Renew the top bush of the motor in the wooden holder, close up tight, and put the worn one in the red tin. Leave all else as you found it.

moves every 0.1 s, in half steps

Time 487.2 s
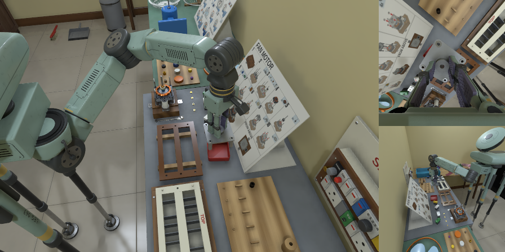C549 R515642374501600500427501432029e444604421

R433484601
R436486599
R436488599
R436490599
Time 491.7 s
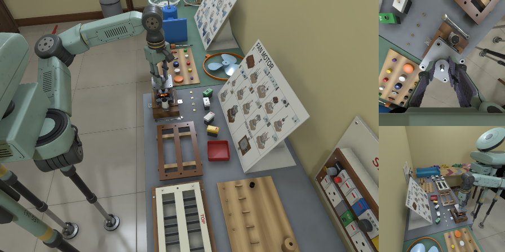C549 R465656452500600500427500431029e378615438

R500510500
R499510499
R499510499
R500510500
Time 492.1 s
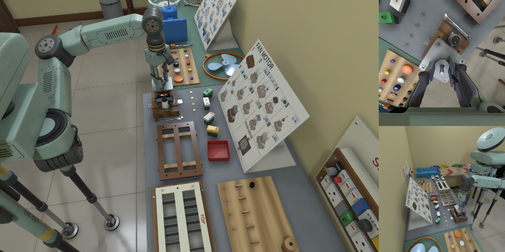C549 R465659452500600500427500431029e378616439

R500508500
R500506500
hold
hold
R500500500
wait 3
R500500500500500500514
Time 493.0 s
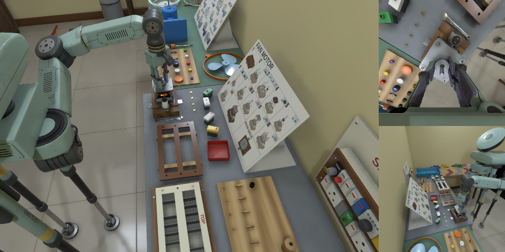C549 R465659452500600500427500431029e378617439

hold
hold
hold
hold
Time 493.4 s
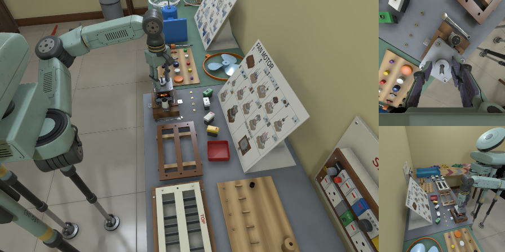C549 R465659452500600500427500431044e378617439

hold
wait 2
R500482500
R500462500500500500470
R500446500500498500500
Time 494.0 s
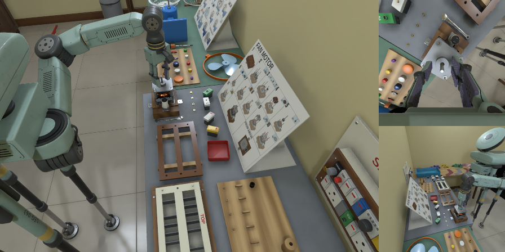C549 R465657452500600500427500431044e378615438

R504444499500486500500
R519460494500450500500
R538480485500412500500e536476497
R551502478500396500500e546494507
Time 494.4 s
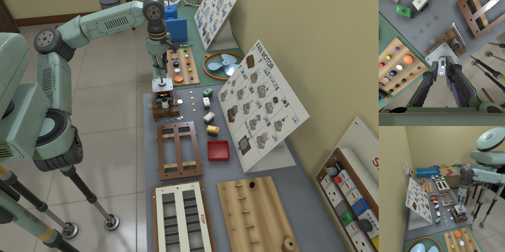C549 R469647450500600500456500410013e383609437

R559516476500392500500e553508511
R562528473500392500500e553504508
R564540472500392500500e553510508
R565554473500392500500e553522511
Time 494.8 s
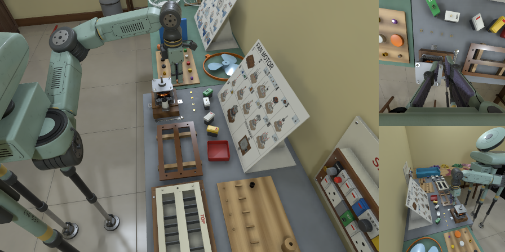C549 R483652444500600500535500406014e395610439

R565570473500392500500
R556582476501398499500
R545592481501408499500
R529592487501428499500
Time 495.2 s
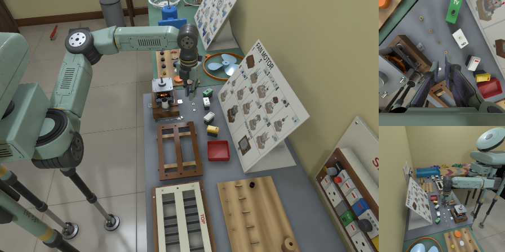C549 R495670439499600500590501457014e405613440

R515580492500452497500
R506560497500474497500
R501538499
R500518500500498500500
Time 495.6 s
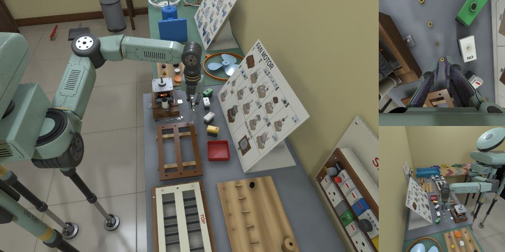C549 R497684438500600500598500479014e407618441

hold
R500500500
hold
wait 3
R500508500
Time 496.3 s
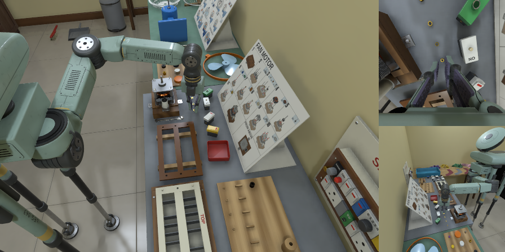C549 R497685438500600500598500479014e407618441

R500516500500502500500
R501520499
R503516500
hold
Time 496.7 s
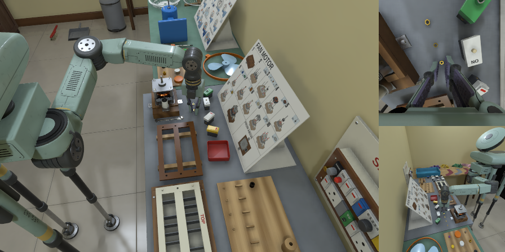C549 R497688438500600500598500479014e407620442

R499502501
R499502501500500500492
hold
hold
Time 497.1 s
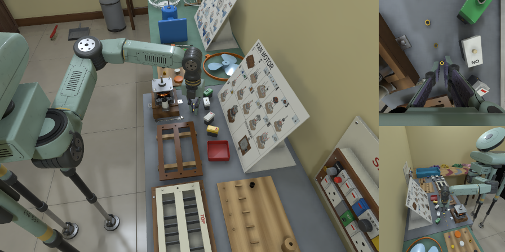C549 R497688438500600500598500478008e407620442

hold
hold
hold
hold
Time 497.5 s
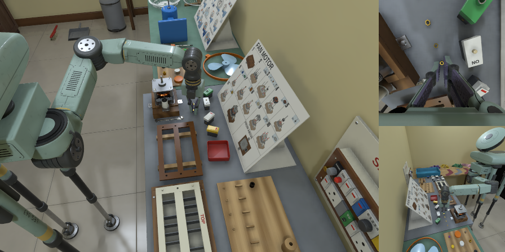C549 R497688438500600500598500479007e407620442

hold
R500490500
R499476499500498500500
R497460500500492500500
R494446500500486500500
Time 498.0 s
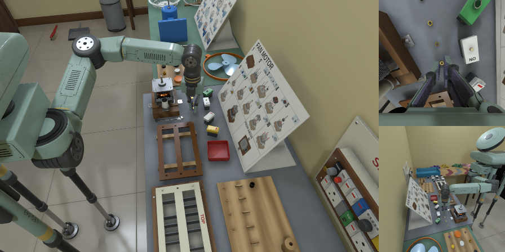C549 R497684438500600500598500481007e407617441

R484428501500478500500e485482495
R473414503500468500500e473488497
R456412505500456500500e459472491
R443416506500448500500e450470489
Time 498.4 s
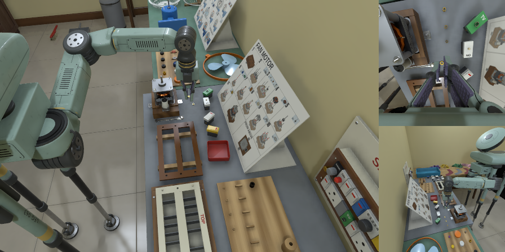C549 R491666439500600500600500505007e401612440

R429424505499440501500e438480491
R422436506499434501500e434492493
R410446508499426501500e425494489
R408460508499424501500e423498486
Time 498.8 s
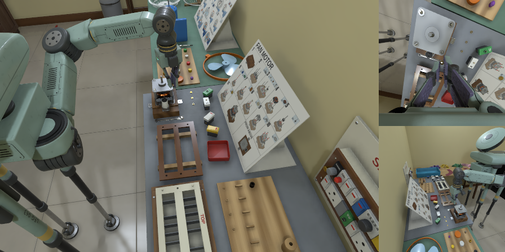C549 R474651440501600500586499551007e385609437

R413482508499422501500e423500483
R429504505499426501500e436506486
R460520504499452501500
R486526502499480501500e485496492
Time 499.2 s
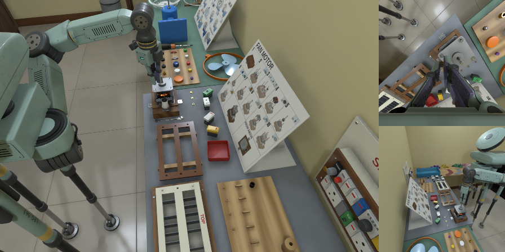C549 R460650442501600500551499586007e371610435

R497518500e497490494
hold
R500500500
hold
hold
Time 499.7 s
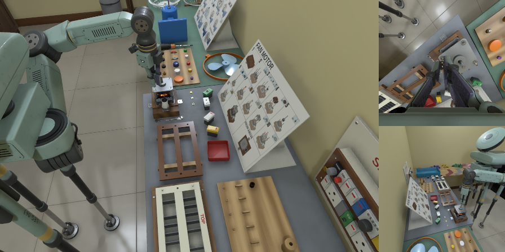C549 R459653442500600500549500587007e371609434

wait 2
R500504500
R501508501501498501500
R501510501
R501510499500500500500
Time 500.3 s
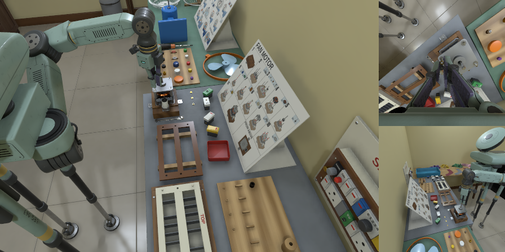C549 R459654442500600500548500588007e371609434

R501510499
R500510500
R500510500
R500512500
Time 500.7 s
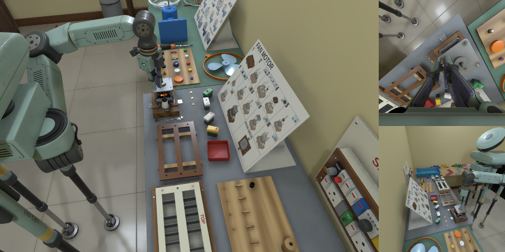C549 R460656442500600500548500588007e371610434

R500512500
R500510500
R499510501
R499510501
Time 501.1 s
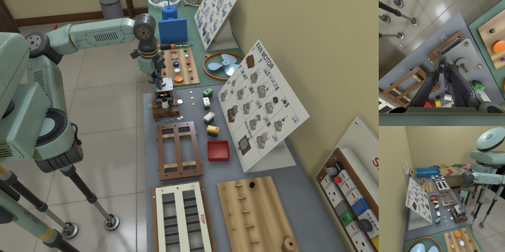C549 R459659442500600500548500588007e370611435

R500508500
hold
hold
R499502499500548500500
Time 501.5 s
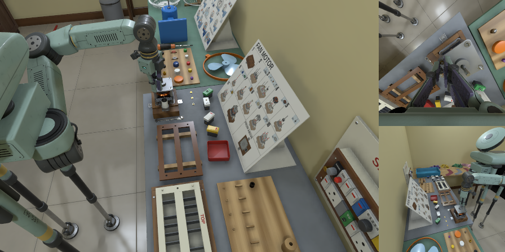C549 R459659442500600500548500588007e370611435

R497502497500594500500
R496502496500612500500
R496502498500612500500e498522507
R496502498500614500500e497512503
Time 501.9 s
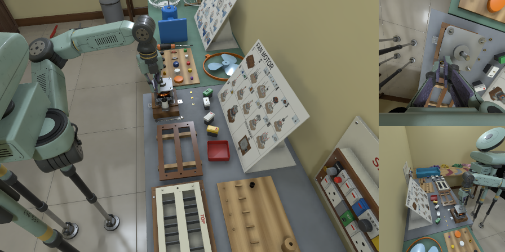C549 R459660441500600500592500539007e370617437

R494502500500612500500e494498497
R496502501500614500500
R496502504500614500500e496500498
R496502504499614501500e497502500
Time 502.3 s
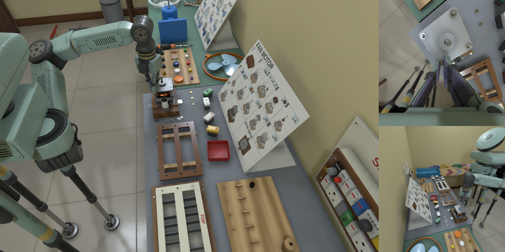C549 R457660441500600500585500448007e369618437

R497502506500614500500e497494497
R498502504500612500500e500502500
R500502506500612500500e499498499
R501502507500612500500e501504501
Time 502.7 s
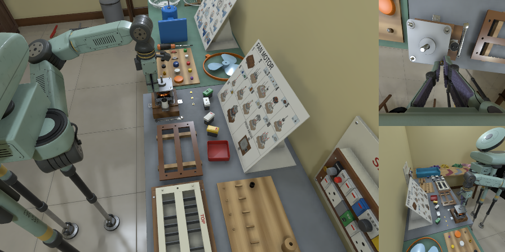C549 R457660442500600500517500401007e369618437

R503502506500612500500e501494499
R503502506500612500500e504502502
R504502504500614500500e503498500
R506502503500614500500e506504503
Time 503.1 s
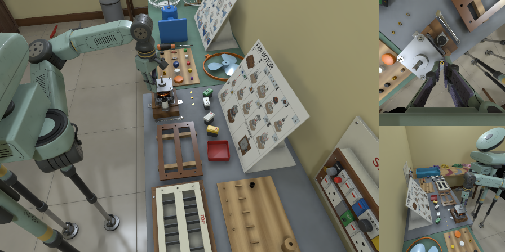C549 R457660443500600500446500416007e369618437

R506502503500614500500e504500502
R507502502500612500500e504500502
R507502502500612500500e506496500
R507502499500614500500e507500502
